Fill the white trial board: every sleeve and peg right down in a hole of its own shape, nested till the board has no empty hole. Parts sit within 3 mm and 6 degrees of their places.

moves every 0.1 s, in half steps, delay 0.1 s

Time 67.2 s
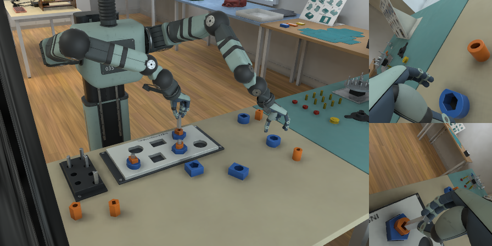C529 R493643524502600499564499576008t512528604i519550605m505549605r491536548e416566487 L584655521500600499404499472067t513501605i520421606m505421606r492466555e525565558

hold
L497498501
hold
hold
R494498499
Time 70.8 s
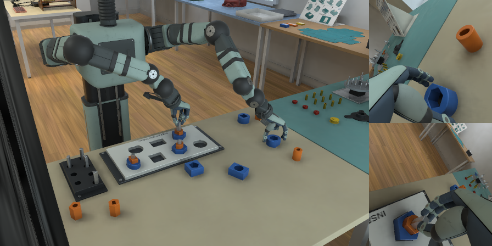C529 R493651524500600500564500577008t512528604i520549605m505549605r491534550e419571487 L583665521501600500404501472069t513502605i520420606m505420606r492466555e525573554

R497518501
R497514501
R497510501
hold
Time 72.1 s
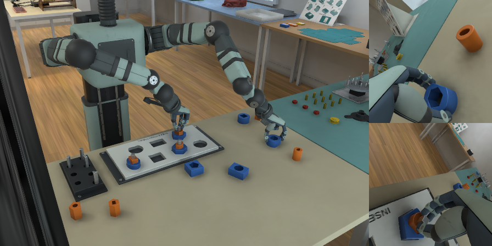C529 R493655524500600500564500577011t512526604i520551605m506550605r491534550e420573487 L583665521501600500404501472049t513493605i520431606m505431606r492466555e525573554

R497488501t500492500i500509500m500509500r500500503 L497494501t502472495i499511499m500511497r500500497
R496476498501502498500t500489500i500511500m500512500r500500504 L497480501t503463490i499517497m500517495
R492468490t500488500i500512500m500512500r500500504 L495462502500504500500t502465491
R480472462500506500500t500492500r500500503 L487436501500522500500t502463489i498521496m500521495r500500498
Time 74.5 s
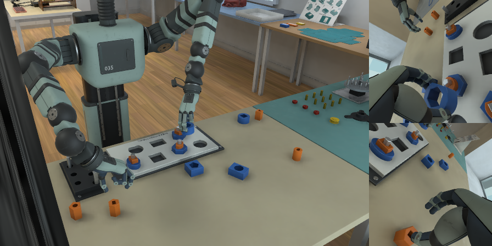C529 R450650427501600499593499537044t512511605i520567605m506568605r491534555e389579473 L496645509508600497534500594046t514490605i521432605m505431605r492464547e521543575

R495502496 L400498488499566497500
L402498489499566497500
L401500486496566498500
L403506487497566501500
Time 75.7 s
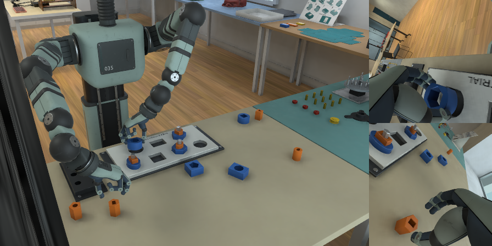C529 R448651424501600499594499535044t512511605i520567605m506568605r491534555e390582473 L452658502500599488600500502046t514490605i521432605m505431605r492464547e503555543

hold
hold
hold
R502498505 L504500502
R503498508 L505500502
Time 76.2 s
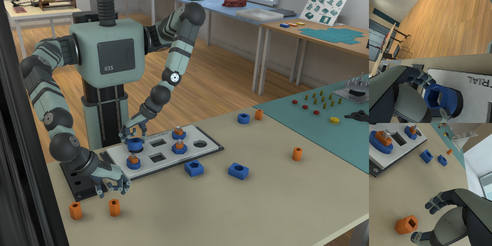C529 R448650424501600499594499535044t512511605i520567605m506568605r491534555e390582473 L452658502500599488600500502046t514490605i521432605m505431605r492464547e503555543

hold
R500496504
hold
hold
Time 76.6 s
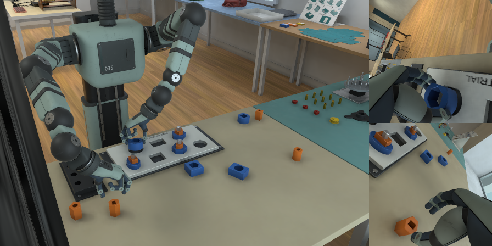C529 R449650425501600499594499535044t512511605i520567605m506568605r491534555e390581473 L452658502500599488600501502046t514490605i521432605m505431605r492464547e503556543

R498514504500502500500 L500502504500502500500
R499530502499504502500 L500506504
R499540502 L499508502498502499500
R501538503498502499500 L499508502
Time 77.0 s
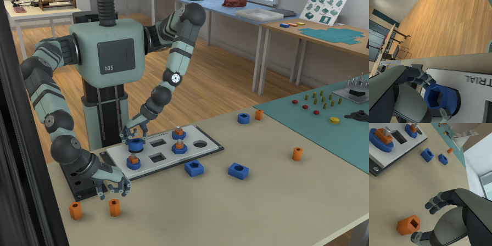C529 R448654424501600499594500534044t512511605i520567605m506568605r491534555e391583473 L452659503500599488600500501046t514490605i521432605m505431605r492464547e503556543

R500530504 L500506509502500501500
R499518506 L500502511504500500500
R500508504 L501502507509500500500
L501504503513500499500
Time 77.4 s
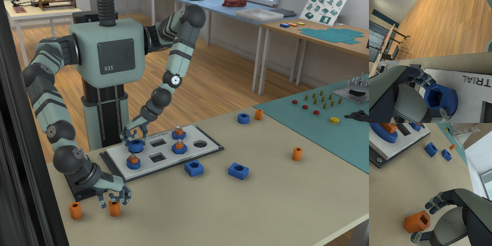C529 R449660424501600499594499533044t512511605i520567605m506568605r491534555e391587473 L452660503500599488600500501046t513490605i521432605m505431605r492464547e503557543

L501508498515500500500
L499510497515500500500
L501510498
L500510500
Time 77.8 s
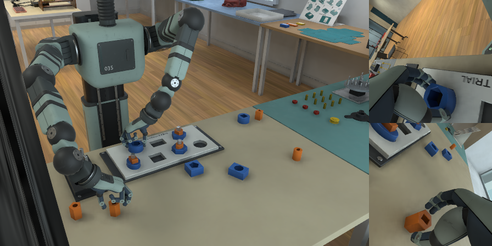C529 R449661424501600499594499533044t512511605i520567605m506568605r491534555e392588473 L452662503500600498600500501046t513490605i521432605m505431605r492464547e502560540

hold
hold
hold
R498498505t501502500i500498500m500498500 Lt502473494i498513498m500513497
R497500507t501506500i500495500m500495500 L501498503t500491499i499505499m500505499
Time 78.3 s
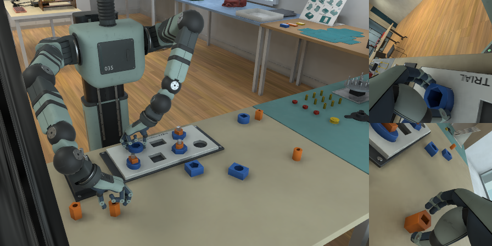C529 R449661424501600499594499533044t512511605i520567605m506568605r491534555e392588473 L452664502500600500600500501046t513490605i521432605m505431605r492464547e501561540

Ri500492500m500492500 Lt500501500i500499500m500499500
Rt500505500i500495500m500495500
R500496504t500504500i500496500m500495500 Li500499500
Rt500504500i500496500m500496500 Lt500499500i500499500m500499500
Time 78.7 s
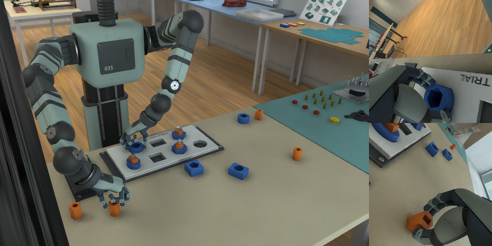C529 R448661424501600499594499533032t513516605i520561605m506561605r491534555e391588473 L452663502500600500600500501050t513493604i521430605m505430605r492464547e501561540

Rt500504500 Lt500502500i500497500m500497500
R500496504t500509498i499497499m500496498 L499496502t500506499i500494500m500493500r500501502
R498482504t501520494i499492498m499491496r500500498 L499492502t500509500i500492500m500491500r500502505
R499464506t502525491i499489497m499489495 L501486503i499492500m500492500r500502505
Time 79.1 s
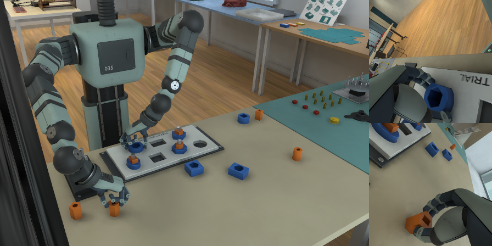C529 R448661425501600499594499533026t513519605i520558605m506558605r491534555e391587473 L452663502500600500600500501056t513495604i521427605m505426605r492464547e501561540

R500440515500498500500t502521493i499490497m499490496r500500497 L500472504t500503500i499496500m500496500r500501505
R502424529500496500500t502519494i499489497m500489496 L505454509502496501500i499499500m500499500r500500504
R502426554500494500500t501517495i499490498m500490497r500500498e467442505 L526444520502490501500t500499500i500501500m500502500
R504442579500494500500t501515495i499491498m500491497r500500498 L551442534500484500500
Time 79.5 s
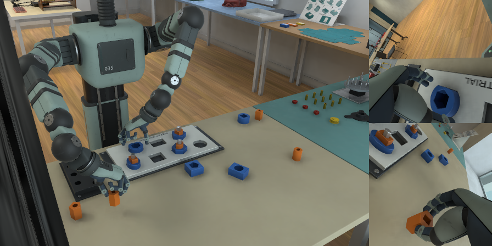C529 R449650427501600499594499534023t513522604i520558605m505557605r491534552e387578473 L452658503500600500600500502069t513501604i520420605m505419605r492466554e502557542

R507464597500492500500t501513496i499494498m499493498r500500498 L573460548500480500500i500501500e555464568
R507482606499492502500t501511498i499495499m500494499r500500498 L586478556499478502500
R506494608502494501500t501510498i499496499m500495499r500501498 L596492561500478500500
R507496606502494501500i499495499r500501498 L596496559500478500500
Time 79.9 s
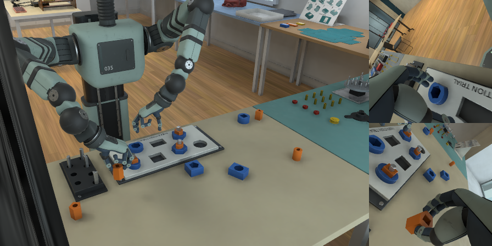C529 R450642445501600498592500539024t513521604i520557605m505557605r491534550e376569475 L466649511500600500599500515067t513501604i520421605m505421605r492466555e512548556

R504498607500492500500 L596500561500478500500
R506498608500492500500t500509498i500496499r500501499 L594500560500478500500
R506498608500494500500r500501499 L594500560500478500500
R505498605500494500500r500501499 L594500560500478500500
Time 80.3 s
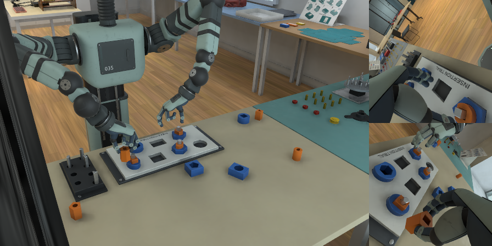C529 R452642467501600498590500543024t513521604i520558605m506557605r491535548e369565477 L487649523500600499595500531067t513501604i520421605m505421605r492466555e522546572

R505500605501492498500r500501499 L594500560503478499500
R506506604501492498500e510504498 L595500558503478499500
R504516594502494501500e519512493 L595500558501478498500
R501526580502494501500e523510493 L594500560500478500500
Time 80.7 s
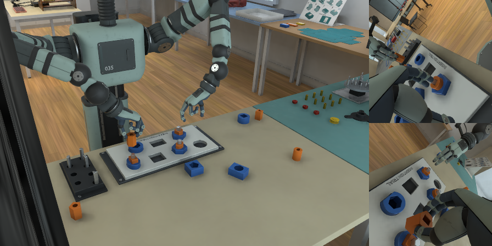C529 R453642489502600498588499548024t513520604i520558605m506557605r491536547e369564477 L508649535500600500589500547067t513501604i520421605m505421605r492466555e528546589

R500532553e523514493 L594500560500478500500
R500532529 L595500558501478498500
R500520511501498498500 L593500557501478498500e508516550
L593500557503478499500e509520548
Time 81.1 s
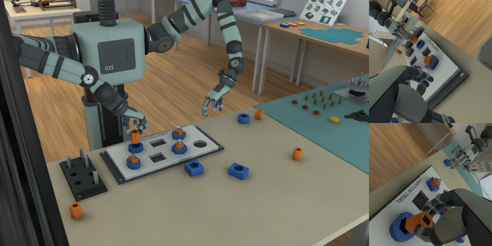C529 R454649501501600499587500550024t513520604i520558605m506557605r491536547e374567476 L528649547500600499580500560067t513501604i520421605m505421605r492466555e530547603

L592500559502478501500e508522541
R497498501 L592502559500478500500
L587506555501478498500
L577512548501480498500
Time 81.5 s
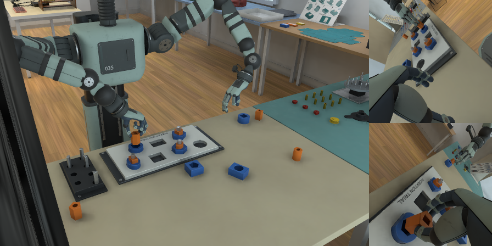C529 R454650501502600499586499551024t513520604i520558605m506557605r491536547e374567475 L549649559500600500569500572067t513501604i520421605m505421605r492466555e532552612

L554518535501486498500
L532522521501490498500
L513514510
L503504503500498500500
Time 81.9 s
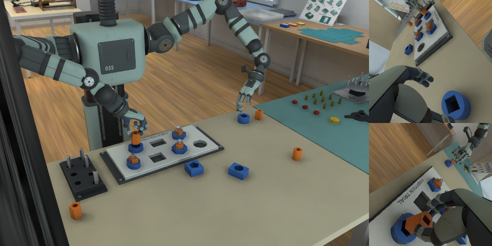C529 R454650502502600499586499551024t513520604i520558605m506557605r491536547e374567475 L562653566500600500560500580067t513501604i520421605m505421605r492466555e534558615

hold
hold
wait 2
R496500498 L496498500
L494496499
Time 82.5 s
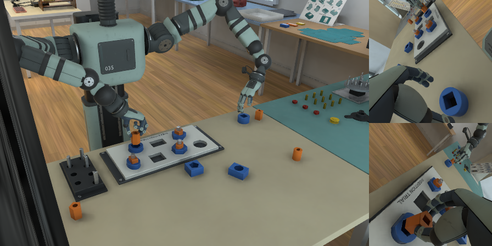C529 R454650501502600499586499551024t513520604i520558605m506557605r491536547e374567475 L562654567500600500560500580067t513501604i520421605m505421605r492466555e535559615

L494496499
hold
hold
hold
R496504500498500499500 L497516501500504500500
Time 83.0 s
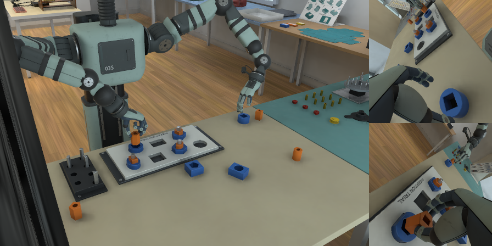C529 R454650501502600499586499551024t513520604i520558605m506557605r491536547e373567475 L562654567500600500560500580067t513501604i520421605m505421605r492466555e535558615

R496508500499500497500 L497532501501508498500
R496510500 L499542502501508498500
R497508501 L500540500
R497506501 L497532501500502500500
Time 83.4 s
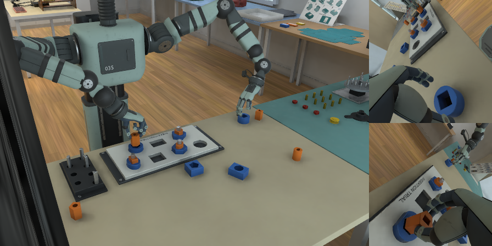C529 R454651501503600499586498550024t513520604i520558605m506557605r491536547e373568475 L562659567501600501563499578067t513501604i520421605m505421605r492466555e537562613

R497506501 L497520501
R497514501 L497510501
R497522501
R497524501
